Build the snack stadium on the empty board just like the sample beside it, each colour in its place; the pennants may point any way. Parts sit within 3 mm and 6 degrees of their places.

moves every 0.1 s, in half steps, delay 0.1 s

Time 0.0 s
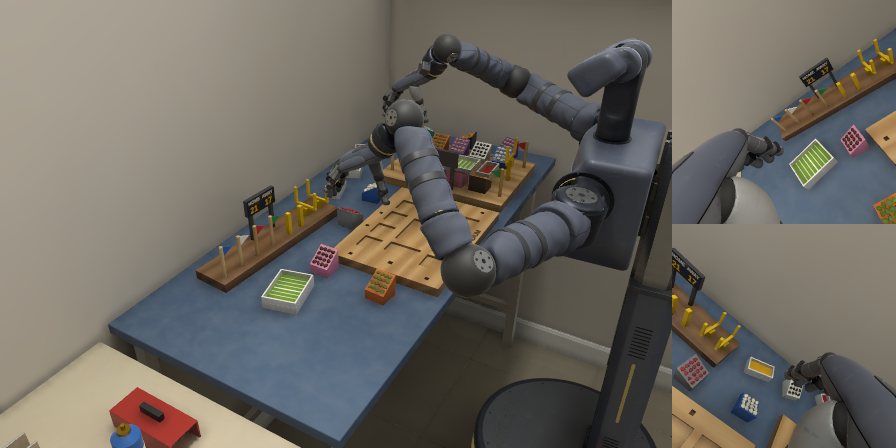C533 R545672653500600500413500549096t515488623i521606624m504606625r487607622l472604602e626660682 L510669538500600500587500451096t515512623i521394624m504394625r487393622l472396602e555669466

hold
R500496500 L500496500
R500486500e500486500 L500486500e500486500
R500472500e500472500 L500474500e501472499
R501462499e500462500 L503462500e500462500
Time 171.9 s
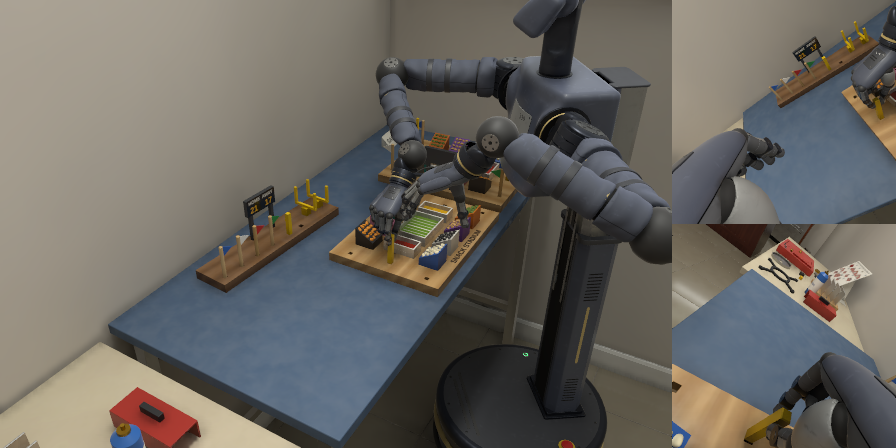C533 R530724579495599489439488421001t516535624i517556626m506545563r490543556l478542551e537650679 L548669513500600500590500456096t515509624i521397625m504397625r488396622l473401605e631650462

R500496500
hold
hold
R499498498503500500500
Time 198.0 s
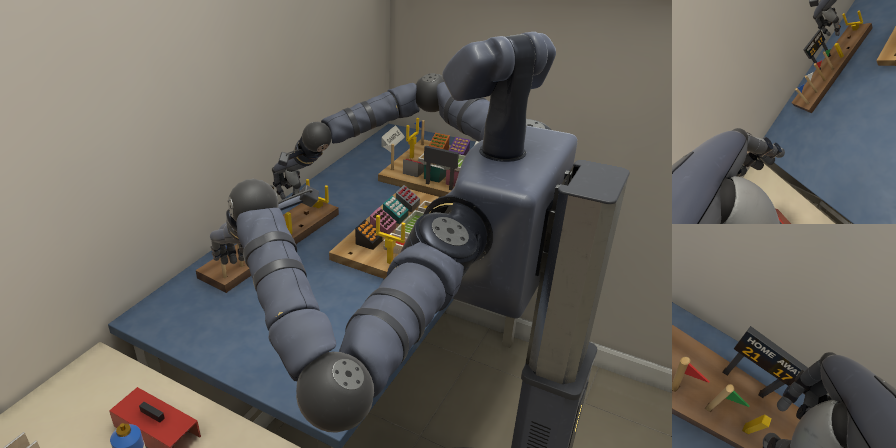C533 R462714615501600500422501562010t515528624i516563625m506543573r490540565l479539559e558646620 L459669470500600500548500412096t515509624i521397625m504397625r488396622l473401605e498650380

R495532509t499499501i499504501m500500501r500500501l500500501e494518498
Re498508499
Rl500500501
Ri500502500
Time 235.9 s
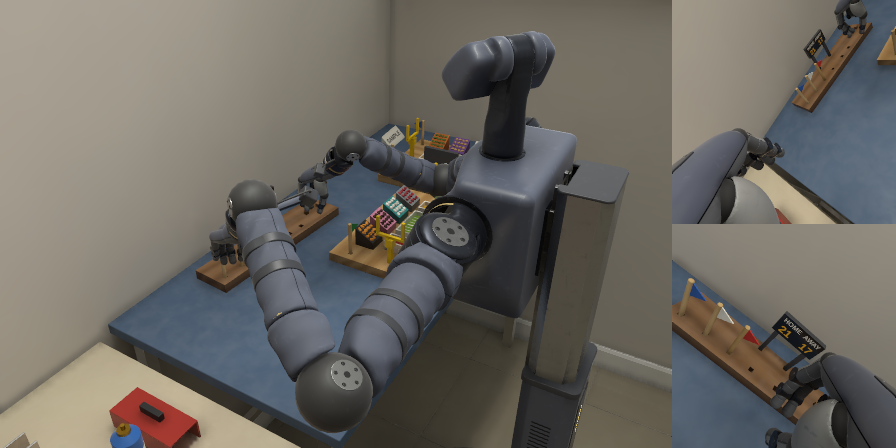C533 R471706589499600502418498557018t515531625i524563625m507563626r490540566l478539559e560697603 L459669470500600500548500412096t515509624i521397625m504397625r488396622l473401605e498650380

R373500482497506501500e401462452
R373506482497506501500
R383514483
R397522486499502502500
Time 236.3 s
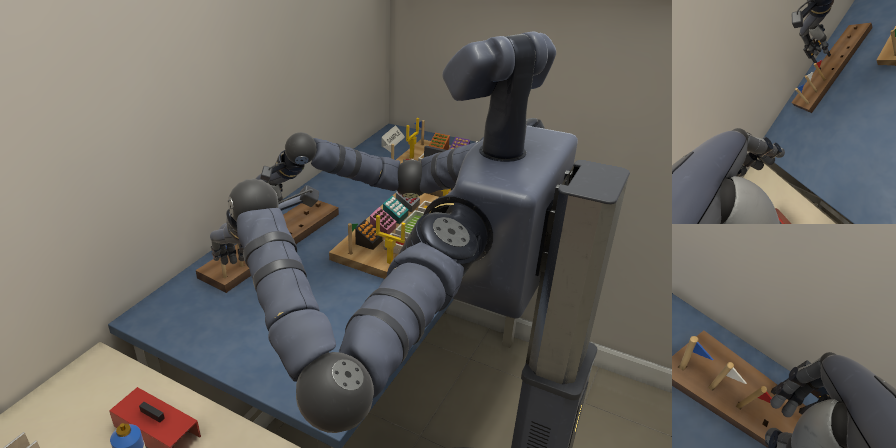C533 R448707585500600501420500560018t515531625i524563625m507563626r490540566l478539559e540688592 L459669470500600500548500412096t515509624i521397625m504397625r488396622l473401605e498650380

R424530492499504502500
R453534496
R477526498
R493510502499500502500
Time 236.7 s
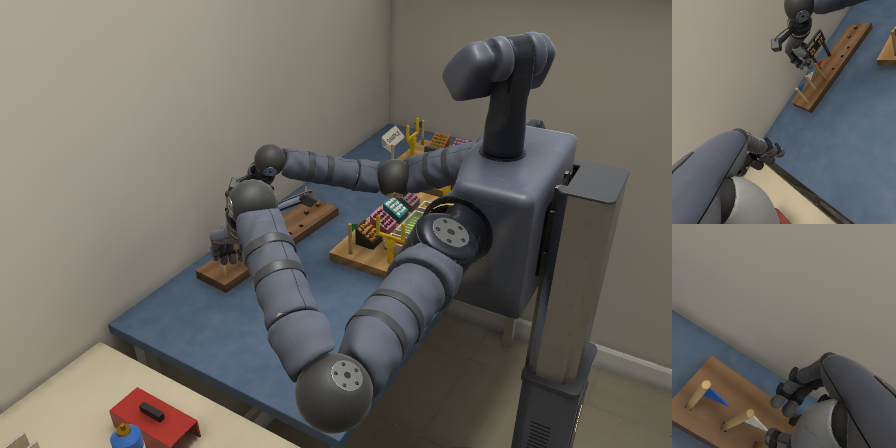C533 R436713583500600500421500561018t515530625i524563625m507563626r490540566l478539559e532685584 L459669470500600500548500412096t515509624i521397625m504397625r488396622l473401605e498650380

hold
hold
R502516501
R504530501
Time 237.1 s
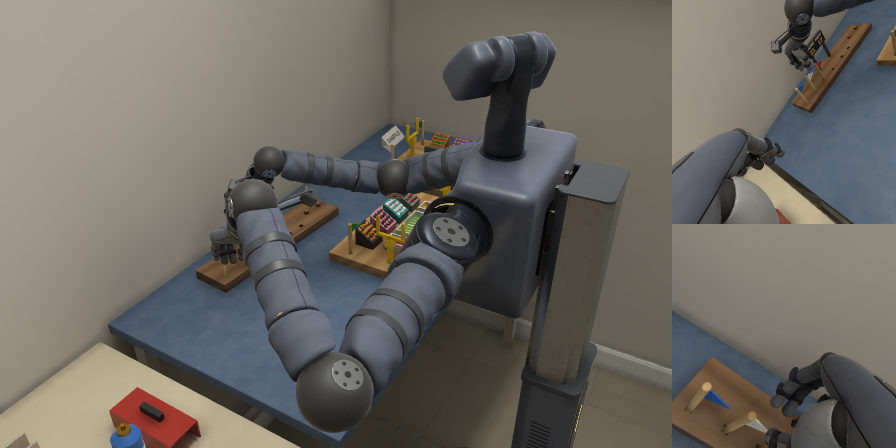C533 R436715584500600500421500561018t515530625i524563625m507563626r490540566l478539559e533685584 L459669470500600500548500412096t515509624i521397625m504397625r488396622l473401605e498650380

R504536501
R502532501
R500526500
R500520500
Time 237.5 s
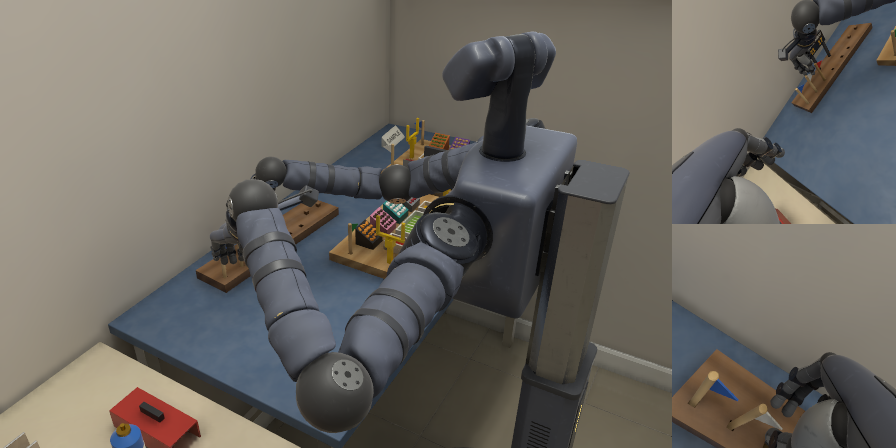C533 R436722584500600500421500561018t515530625i524563625m507563626r490540566l478539559e534688583 L459669470500600500548500412096t515509624i521397625m504397625r488396622l473401605e498650380

R500510500
hold
hold
Rt500506500i500495500m500494500
hold
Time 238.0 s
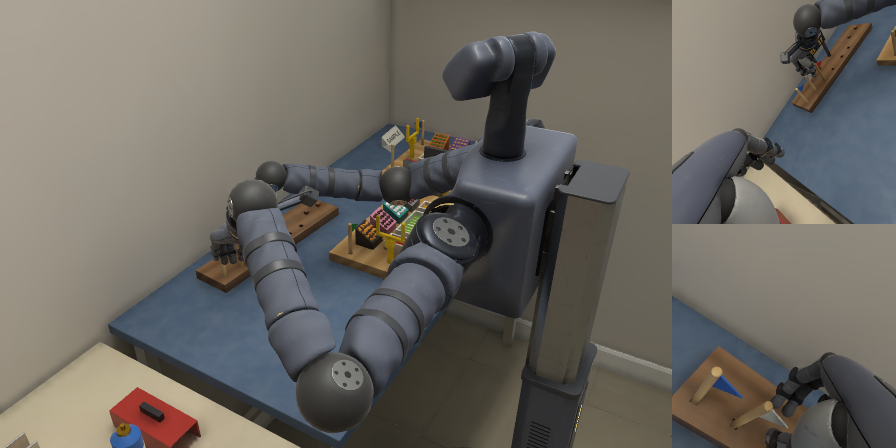C533 R436722584500600500421500561016t515531625i524563625m507562626r490540566l478539559e534689583 L459669470500600500548500412096t515509624i521397625m504397625r488396622l473401605e498650380

Rt500506500i500495500m500494500
Rt500505500i500495500m499494500
Rt500505500i500495500m500494500
Rt500505500i500495500m500494500
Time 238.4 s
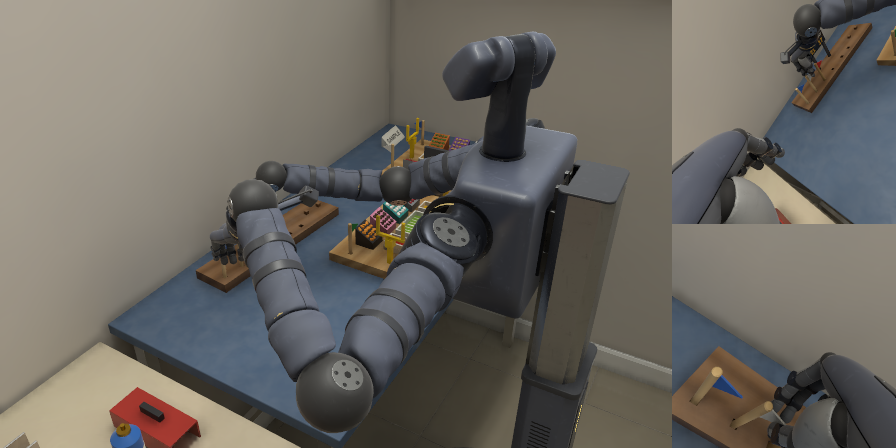C533 R436722584500600500421500561002t515538625i524556626m506554626r490540566l478539559e534689583 L459669470500600500548500412096t515509624i521397625m504397625r488396622l473401605e498650380

Rt500505500i499494500
Rt501507498i499498499m499497498r500500499
Rt502515494i498495497m499494496r500500497l501501498
Rt503523490i498492496m499490494
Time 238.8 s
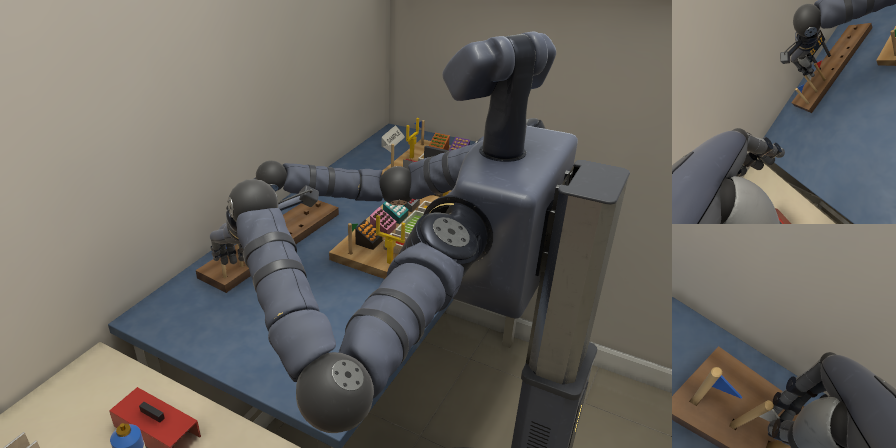C533 R436722584500600500421500561000t515540625i524554626m506552626r490540565l478539559e534689583 L459669470500600500548500412096t515509624i521397625m504397625r488396622l473401605e498650380

Ri498490496m499489494r500500497l501501497
Rt502521491i498489496r500500497
Rl500500498
R500488500i497490496r500500497l500500498
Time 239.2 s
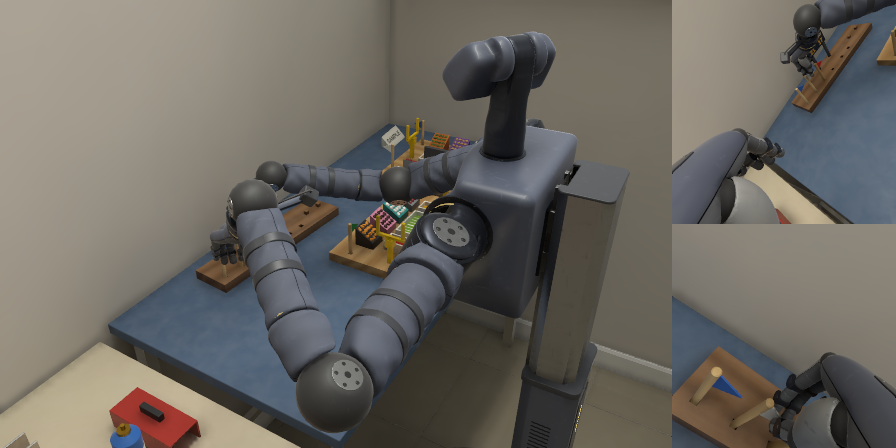C533 R436722584500600500421500561000t515541624i524554625m506552626r490540562l479540555e534689583 L459669470500600500548500412096t515509624i521397625m504397625r488396622l473401605e498650380

R500464500l500500498
R500442500
R503432499r500501497l500501498
R506416502
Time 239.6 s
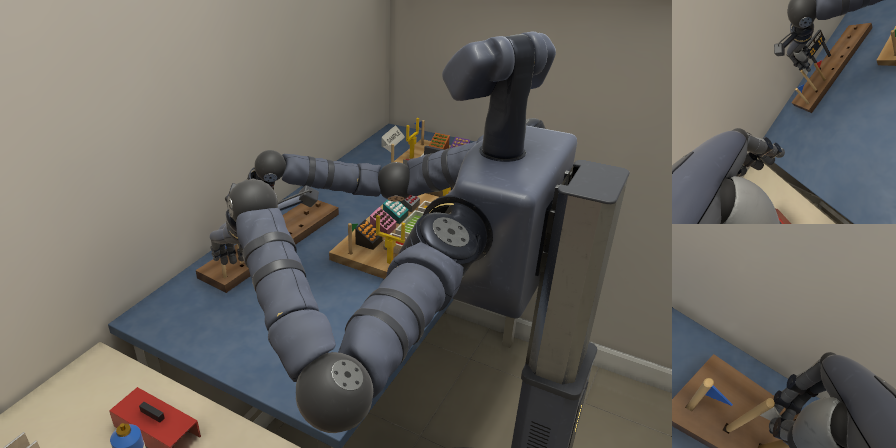C533 R436709584500600500421500561000t515541624i523554625m506552626r490541559l478541553e532685584 L459669470500600500548500412096t515509624i521397625m504397625r488396622l473401605e498650380

R514402509e492456523
R535404527500498500500r500501498l500501498
R563422548
R584442562500498500500e554492579
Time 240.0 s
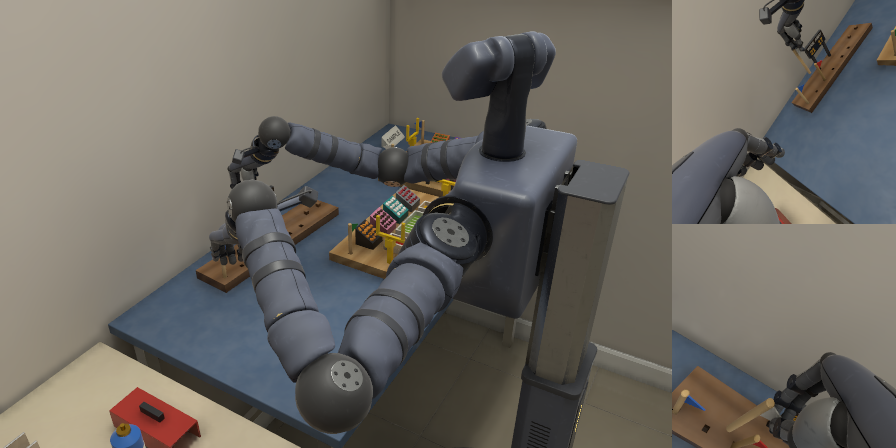C533 R446690591499600500420499560000t515541624i523554625m506552626r490542556l478542551e535679592 L459669470500600500548500412096t515509624i521397625m504397625r488396622l473401605e498650380

R594458570m499488494r500501499e570494584
R597470573500498500500e575506574
R598480571500498500500e581514563
R598486571500498500500
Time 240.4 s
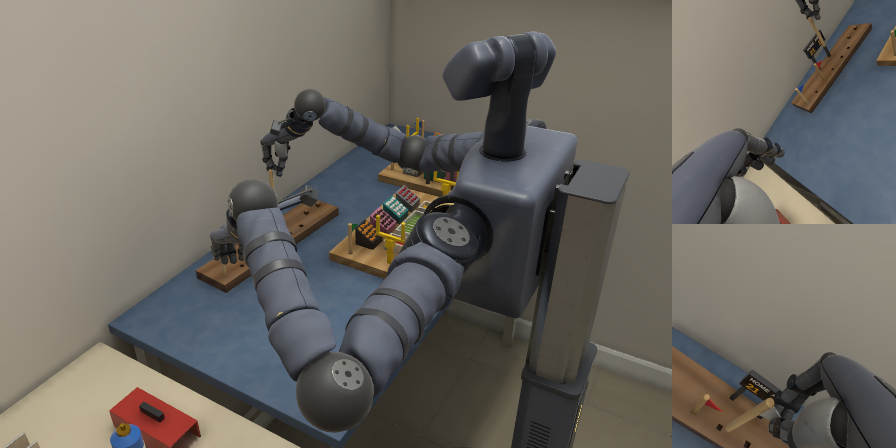C533 R464684605498600501420498559000t516541624i523554625m508552626r490543556l478542551e551680609 L459669470500600500548500412096t515509624i521397625m504397625r488396622l473401605e498650380

R600490572500498500500
R601494574500498500500
R601496574500498500500
R599500574502498501500
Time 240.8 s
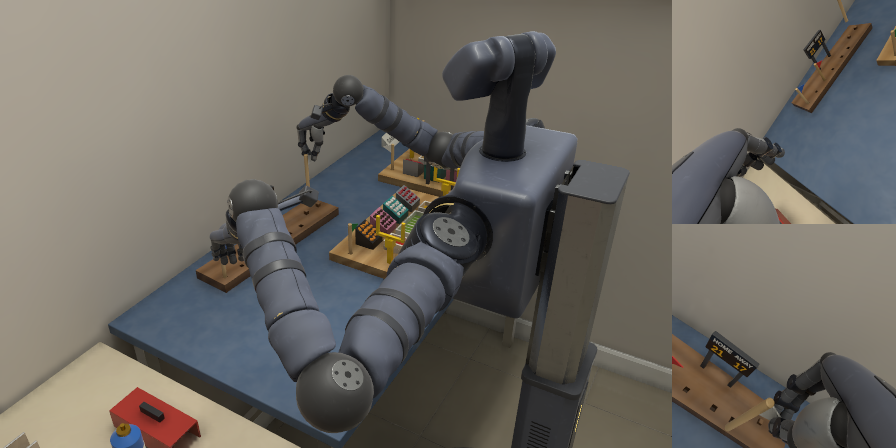C533 R486682621497600501419497558000t516541624i523554625m508552626r490543556l478542551e572682619 L459669470500600500548500412096t515509624i521397625m504397625r488396622l473401605e498650380

R598502571
R598504571500498500500
R598508571500498500500
R600512572
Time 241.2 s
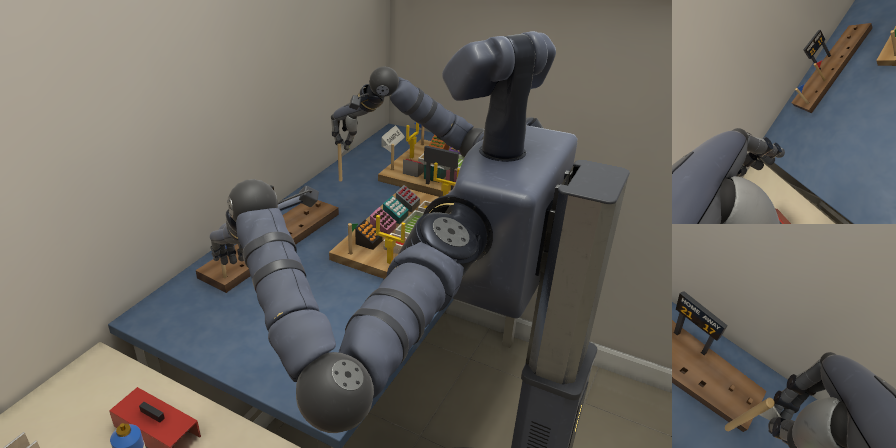C533 R508684637496600502418496557000t516541624i523554625m508552626r490543556l478542551e596682623 L459669470500600500548500412096t515509624i521397625m504397625r488396622l473401605e498650380

R600514572500498500500
R598516571502498501500e612482489
R596522571502498501500e606480483
R596528571e595484477
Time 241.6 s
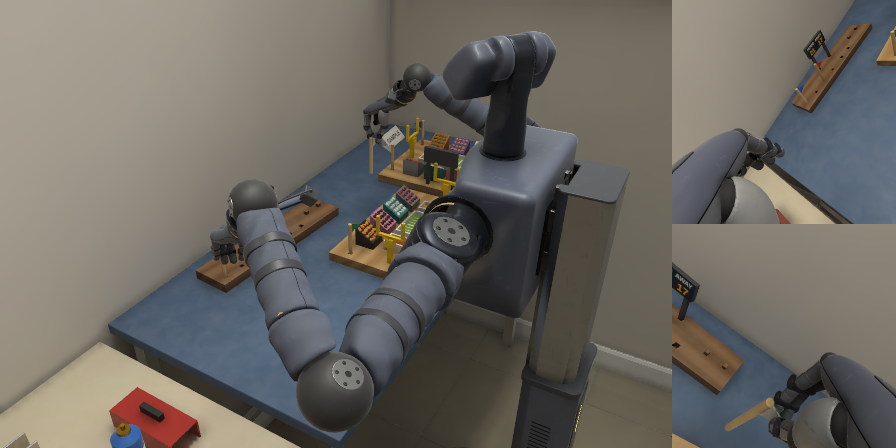C533 R532688654495600503417494555000t516541624i523554625m508552626r490543556l478542551e621678622 L459669470500600500548500412096t515509624i521397625m504397625r488396622l473401605e498650380

R594532570t501521491i498491496m497488493e575504469
R590542569502498501500
R587554565
R576566555
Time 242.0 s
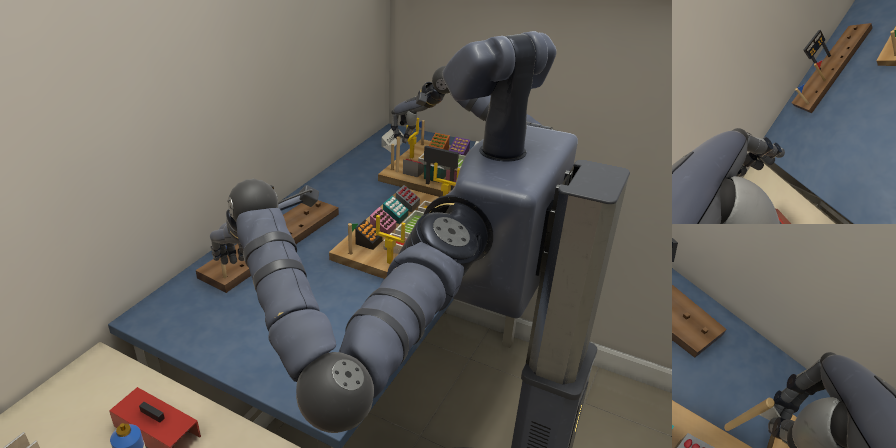C533 R549696667494600503416493554000t516541624i523553625m509552625r490543556l478542551e633682614 L459669470500600500548500412096t515509624i521397625m504397625r488396622l473401605e498650380

R554576539500500500500
R530576522
R512564509i499492497m496487493
R502544501
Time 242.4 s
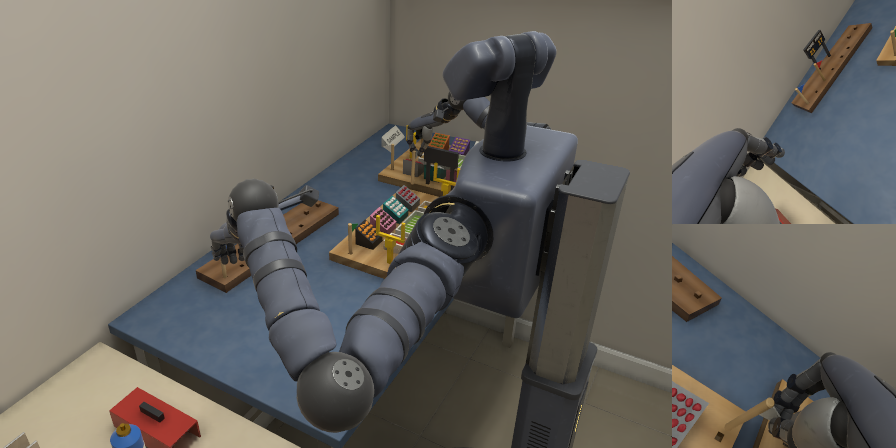C533 R557713673494600503416493554000t516541624i524553625m509552625r490543556l478542551e635691608 L459669470500600500548500412096t515509624i521397625m504397625r488396622l473401605e498650380

R499520497
hold
hold
hold
R500504500
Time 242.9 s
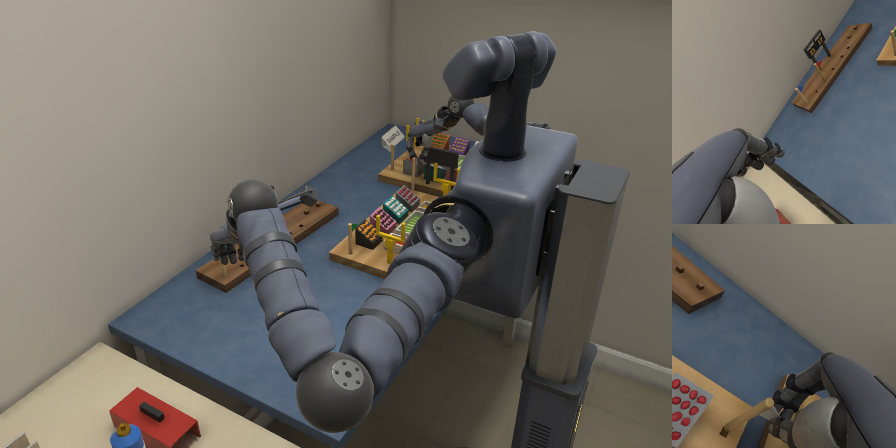C533 R557715673494600503416493554000t516541624i525553625m509552626r490543556l478542551e635692607 L459669470500600500548500412096t515509624i521397625m504397625r488396622l473401605e498650380

R500508500503500499500i498493497m496487492
R501510498503500497500
R501508498
R501506498501500498500
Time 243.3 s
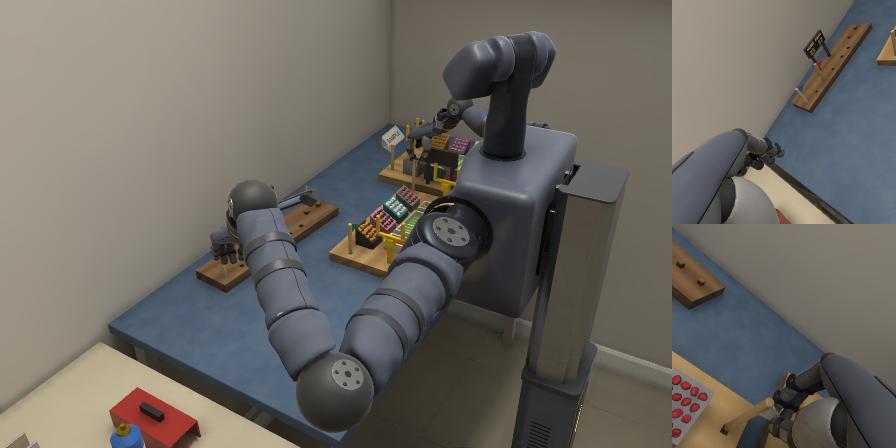C533 R557717673496600505416494554000t516541624i525554625m509552625r490543556l478542551e636692607 L459669470500600500548500412096t515509624i521397625m504397625r488396622l473401605e498650380

R500502500
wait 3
R500500500
R502502501
R502506501
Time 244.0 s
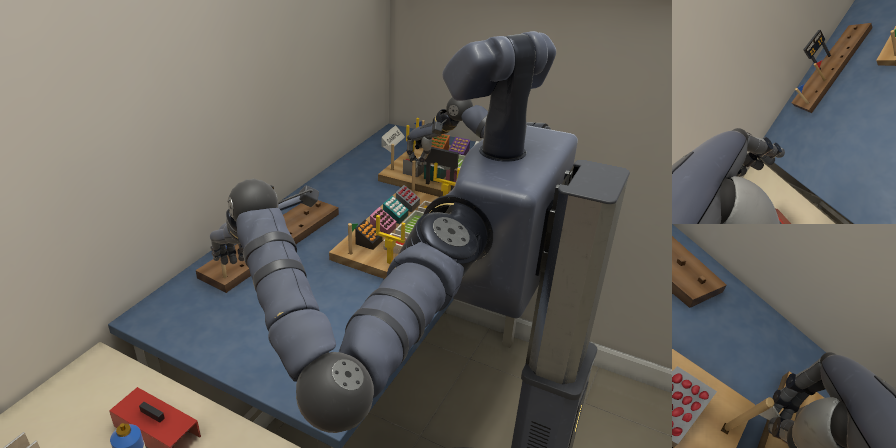C533 R558717673496600505416494554000t516541624i525554625m509552625r490543556l478542551e636692607 L459669470500600500548500412096t515509624i521397625m504397625r488396622l473401605e498650380

R502508501
R500508500498500499500
R500510500
R500510500
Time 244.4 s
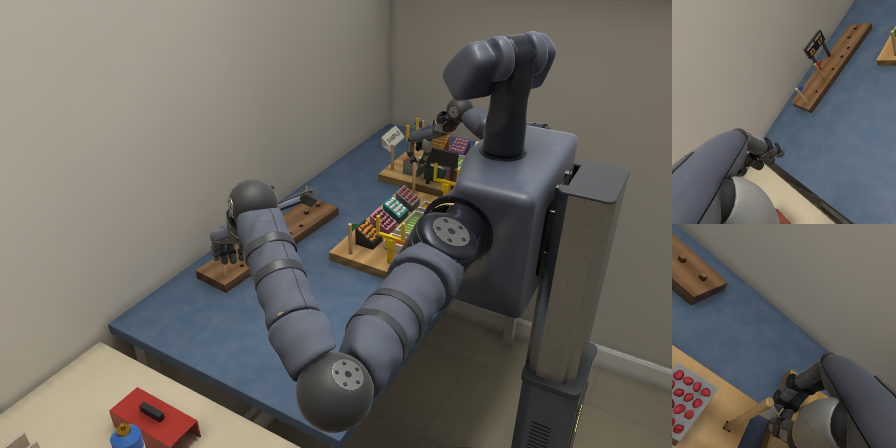C533 R558719673497600504416495554000t516541624i525554625m509552625r490543556l478542551e636693606 L459669470500600500548500412096t515509624i521397625m504397625r488396622l473401605e498650380

R500510500
R500510500
R500512500
R502512501
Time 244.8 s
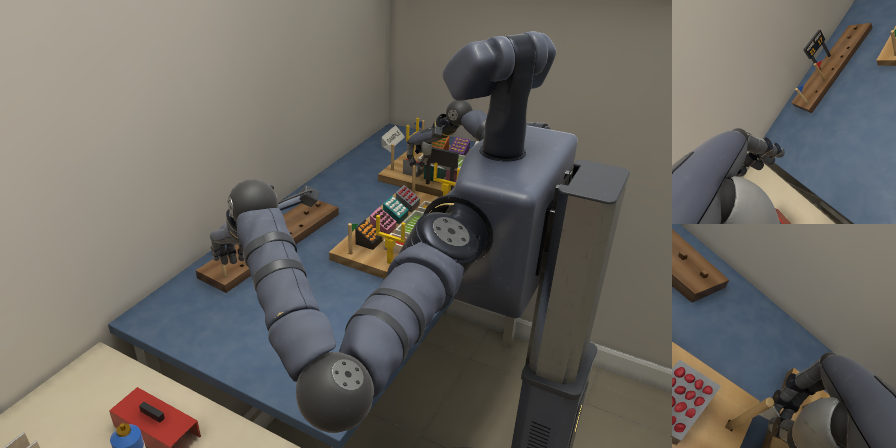C533 R558722673497600504416495554000t516541624i525554625m509552625r490543556l478542551e635694606 L459669470500600500548500412096t515509624i521397625m504397625r488396622l473401605e498650380

hold
R500502500
hold
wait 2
Rt500517493i498495498m496489494
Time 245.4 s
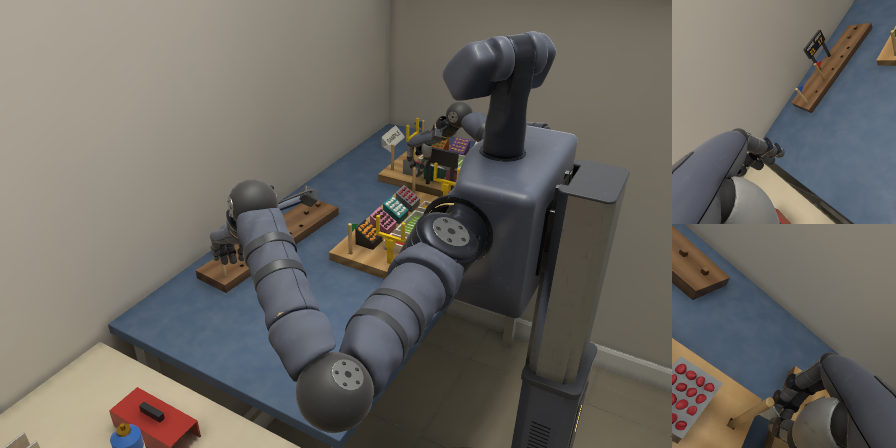C533 R558722673497600504416495554000t516541624i525554625m509552625r490543556l478542551e635694606 L459669470500600500548500412096t515509624i521397625m504397625r488396622l473401605e498650380

Rt500514495i499496499m497491496
Rt500510497i499497499m498494497
Rt500503499i500498500m502497499
Rt500499500i500500499m502500500
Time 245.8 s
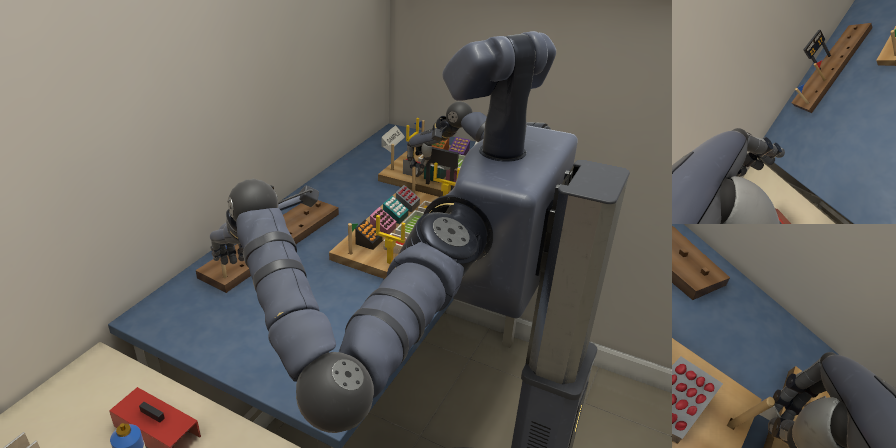C533 R558722673497600504416495554000t516540625i525555626m506552626r490543556l478542551e635694606 L459669470500600500548500412096t515509624i521397625m504397625r488396622l473401605e498650380

Rt500498500i500502500m501502500
Rt500498499i500503499m501504499
Rt500497499i500505500m501505499
Rt499492499i500508500m500510499r500500503l500498504
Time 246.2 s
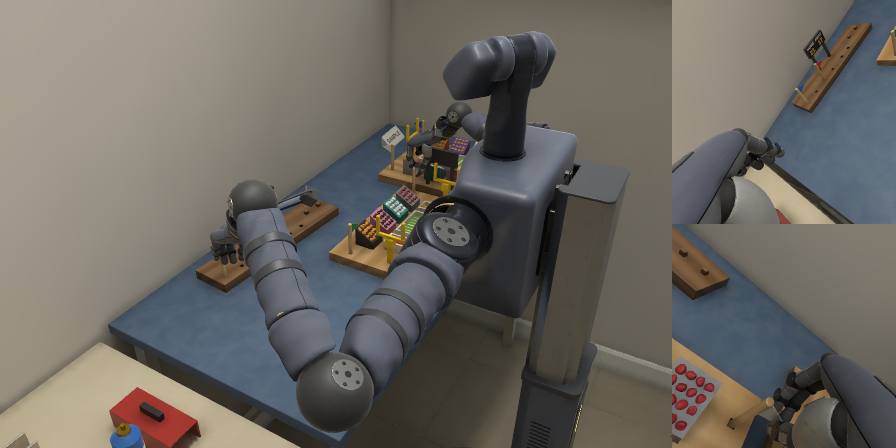C533 R558722673497600504416495554006t516537624i525558625m508556625r490543556l478542551e635694606 L459669470500600500548500412096t515509624i521397625m504397625r488396622l473401605e498650380

Rt499493500i500505500m499508500r500499504l500499503
Ri499503500r500498507l501498506
Rr500499504
Rm499500500r500500504l500500503
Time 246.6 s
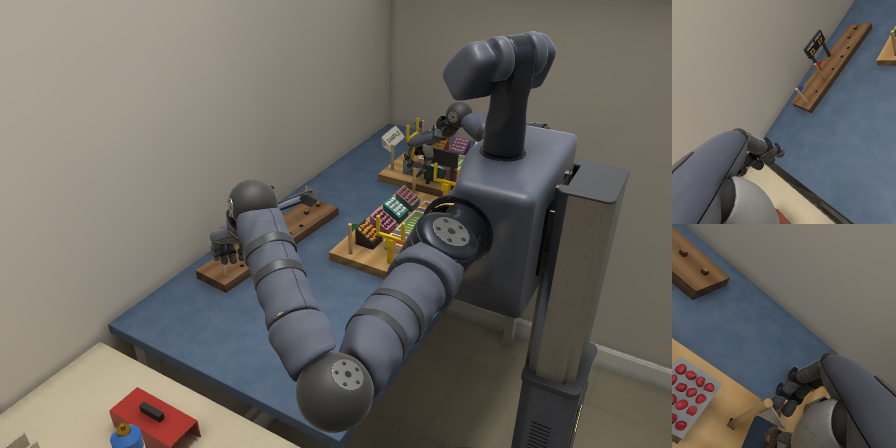C533 R558722673497600504416495554017t515531624i524563625m507563625r490541562l479539557e635694606 L459669470500600500548500412096t515509624i521397625m504397625r488396622l473401605e498650380

Rr500500502l500500502
Rr500500502l500500502
Rr500500502
Rr500500502
R500494500r500499501
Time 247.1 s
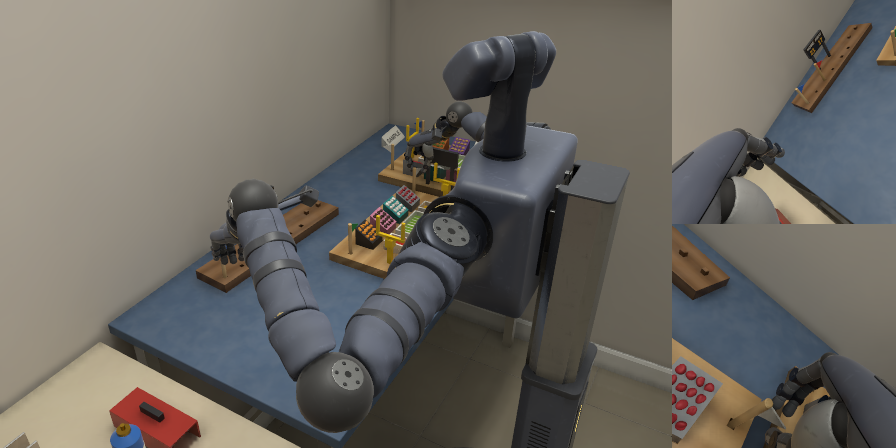C533 R558722673497600504416495554017t515531624i524563625m506563625r490541565l478539559e635694606 L459669470500600500548500412096t515509624i521397625m504397625r488396622l473401605e498650380

R496464499r500499501
R486434493t500496500i500505500m500504500
R453426477
R419436460501502503500
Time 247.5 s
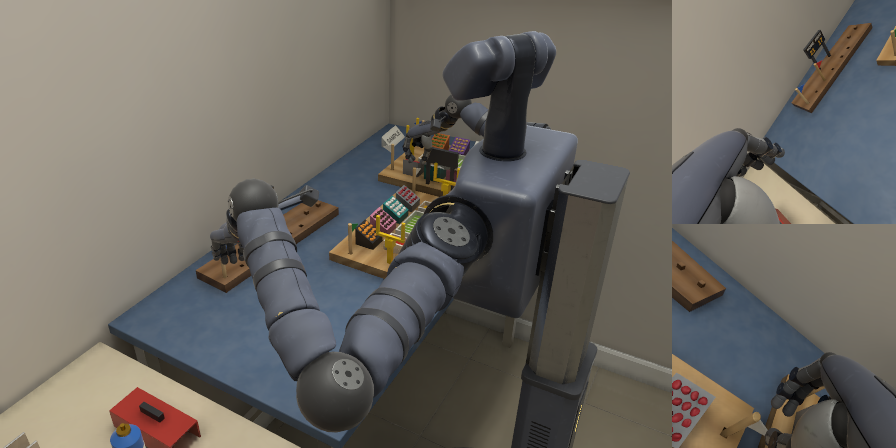C533 R551709669496600505416494554024t515527624i524567625m506566625r490540566l478539559e634690610 L459669470500600500548500412096t515509624i521397625m504397625r488396622l473401605e498650380

R398448453
R389460449499502502500
R387470447499502502500
R385476446501502503500e403518521
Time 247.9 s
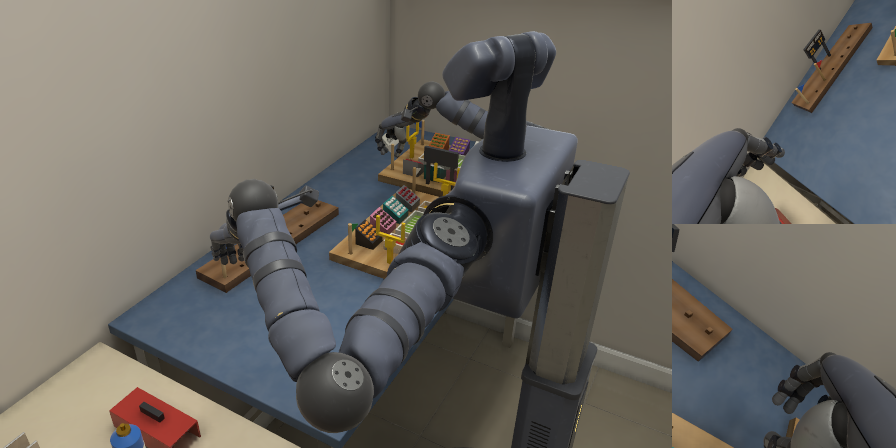C533 R527701658496600505417494556026t515527624i524567625m506567625r490540566l478539559e621686618 L459669470500600500548500412096t515509624i521397625m504397625r488396622l473401605e498650380

R384480445501502504500e390528511
R382482445
R384486445501502503500
R384488444501502503500
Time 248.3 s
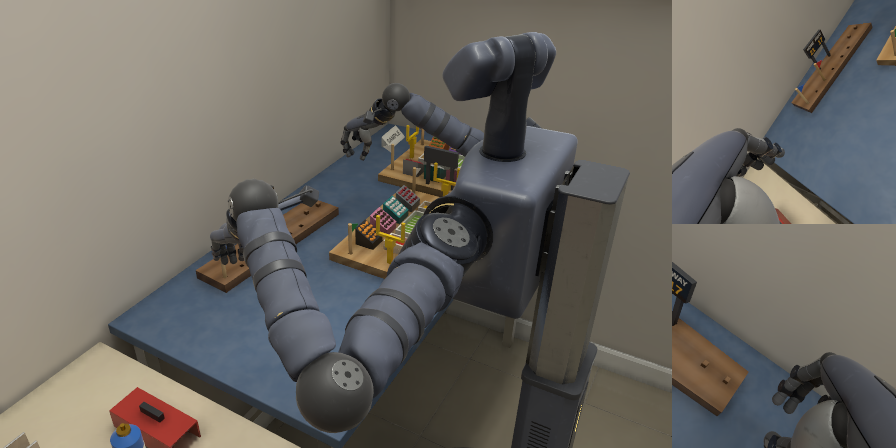C533 R504698648494600505418492557026t515527624i524567625m506567625r490540566l478539559e596690619 L459669470500600500548500412096t515509624i521397625m504397625r488396622l473401605e498650380

R384490444501502503500
R384492445501502503500
R384496445501502503500
R384500444501504503500
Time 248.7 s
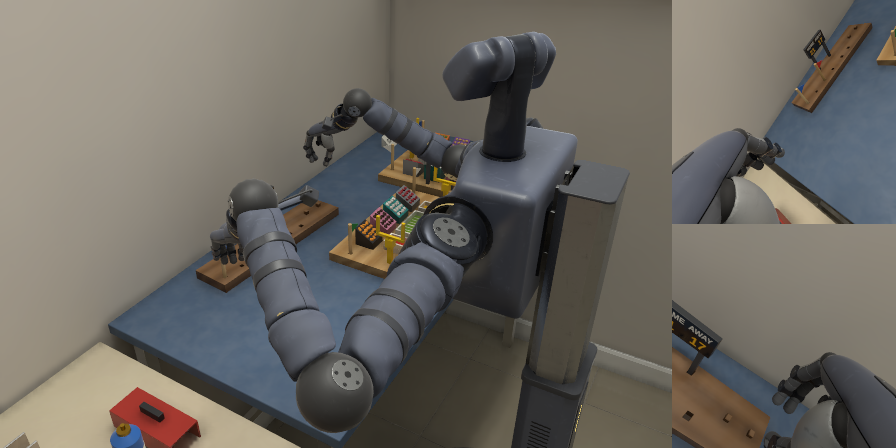C533 R478696636493600506419491558026t515527624i524567625m506567625r490540566l478539559e571690614 L459669470500600500548500412096t515509624i521397625m504397625r488396622l473401605e498650380

R386504444
R387510447501502503500
R394516451501502504500
R407522456
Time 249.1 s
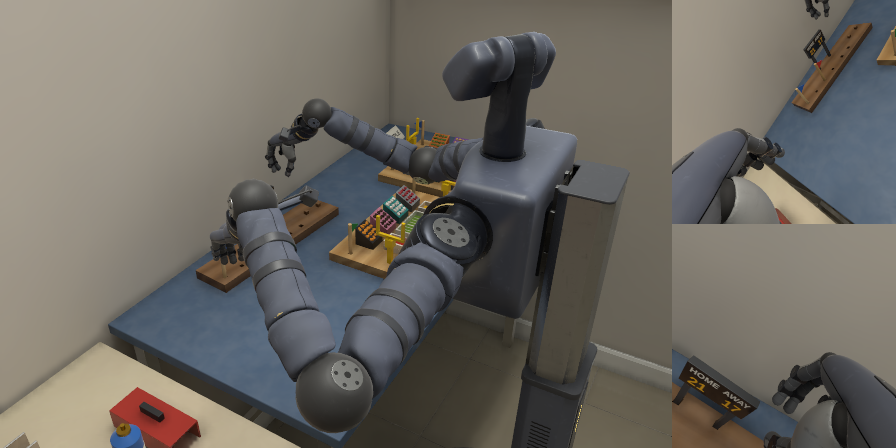C533 R453698624492599507421490560026t515527624i524568625m506567625r490540566l478539559e550687604 L459669470500600500548500412096t515509624i521397625m504397625r488396622l473401605e498650380

R433530467
R458534481
R481524493
hold
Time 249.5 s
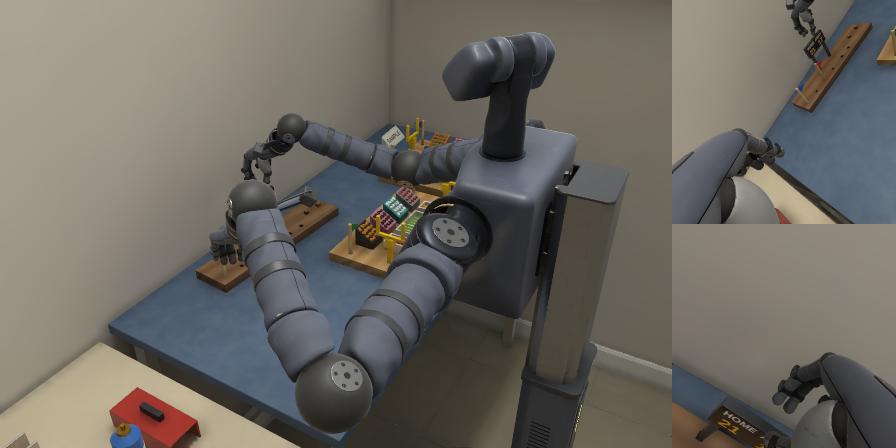C533 R442704619491599507421489560026t515527624i524568625m506567625r490540566l478539559e542685597 L459669470500600500548500412096t515509624i521397625m504397625r488396622l473401605e498650380

hold
R502500501500502500500
hold
hold
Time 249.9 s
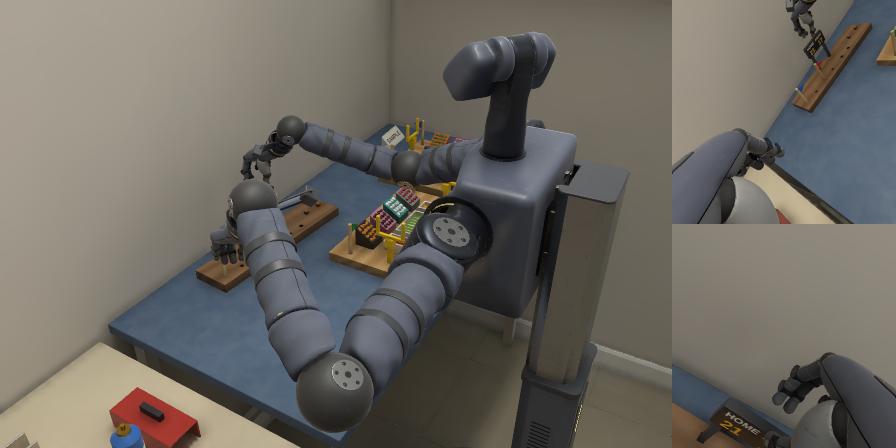C533 R442704619491599507421489561026t515527624i524568625m506567625r490540566l478539559e542685597 L459669470500600500548500412096t515509624i521397625m504397625r488396622l473401605e498650380

R503514503
R503528503499502502500
R504532501
R500530500
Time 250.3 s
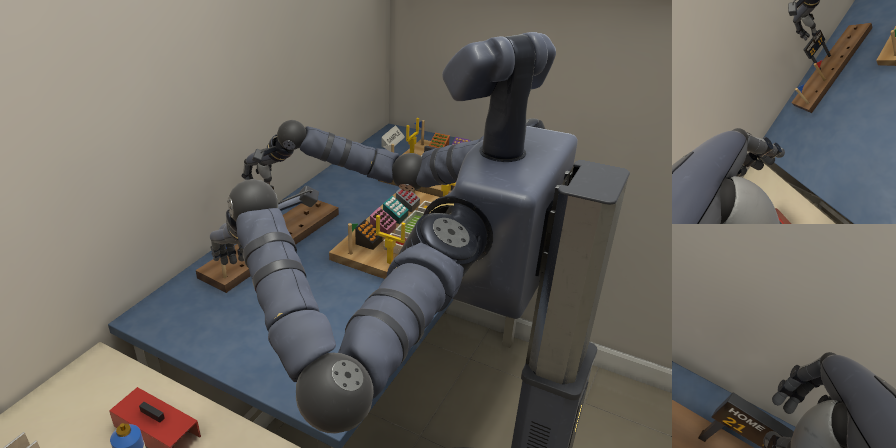C533 R443710619491599507422489561026t515527624i524568625m506567625r490540566l478539559e544688597 L459669470500600500548500412096t515509624i521397625m504397625r488396622l473401605e498650380

R500524500
R500516500
R500508500
R502504501
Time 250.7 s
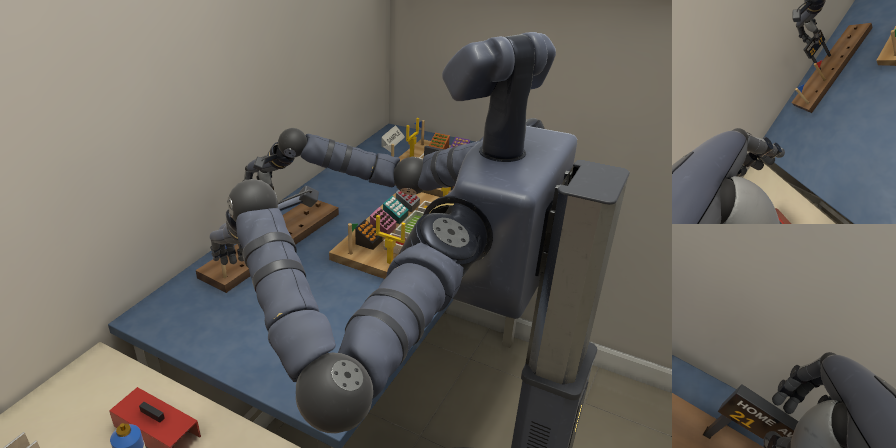C533 R443713619491599507422488561026t515527624i524568625m506567625r490540566l478539559e544689596 L459669470500600500548500412096t515509624i521397625m504397625r488396622l473401605e498650380

hold
Rt500504500i500497500m500496500
Rt500505500i500496500m500495500
hold
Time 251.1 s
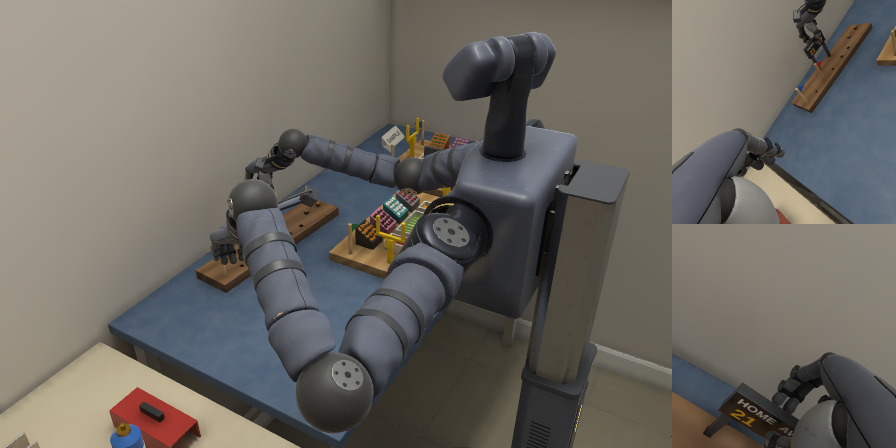C533 R443713619491599507422488561019t515530624i524565625m506563625r490540566l478539559e544690596 L459669470500600500548500412096t515509624i521397625m504397625r488396622l473401605e498650380

Rt500504500i500496500m500495500
Rt500504500i500496500m500495500
Ri500496500m500495500
Rt500504500i500496500m500495500
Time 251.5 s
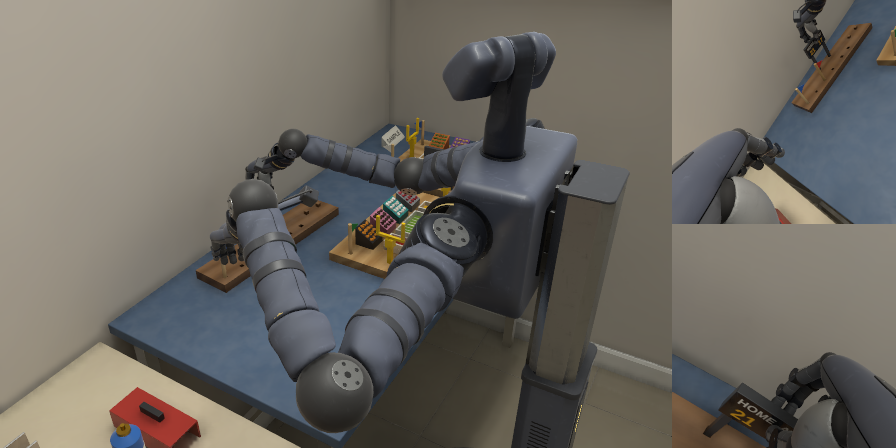C533 R443713619491599507422488561011t515534624i524561625m507559625r490540566l478539559e544690596 L459669470500600500548500412096t515509624i521397625m504397625r488396622l473401605e498650380

Rt500499500i500496500m499500500
Ri500496500m500501500
hold
Rt500508498i500499499m500495498r500500499
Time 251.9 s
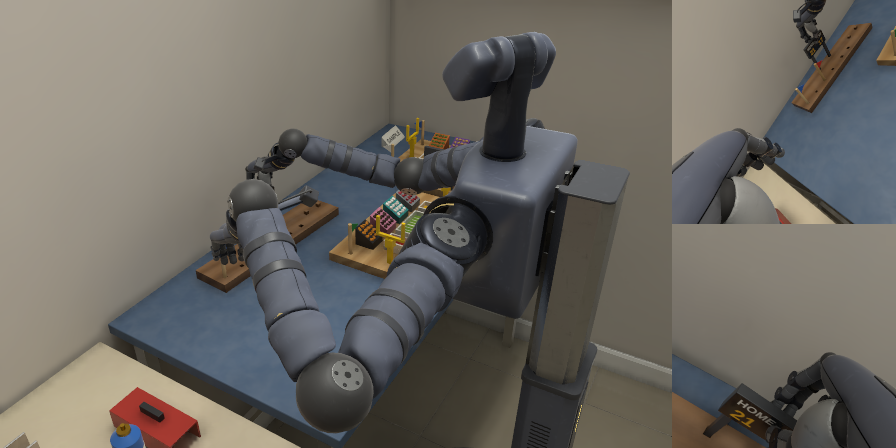C533 R443713619491599507422488561011t515532625i524557625m506559626r490540566l478539559e544690596 L459669470500600500548500412096t515509624i521397625m504397625r488396622l473401605e498650380

Rt501515496i499497498m500492497r500500497l501500498
Rt502519494i499495497m499491496
Rt502517495i498494498r500500497l501500497
Rt501515495i499493498r500500497
Rl500500498
